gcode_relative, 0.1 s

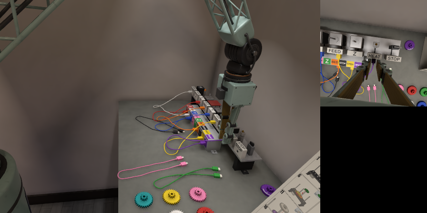R 716 -439 111, 3 -4 -100, -72 -69 0, 23. Base. Camera -18 -588 573, 75 48 -45, 56 -82 8

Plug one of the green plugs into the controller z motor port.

G91 G1 X-13.9 Y-3.8 Z1.6 A0.1 B0.6 C-2.8 S25.9
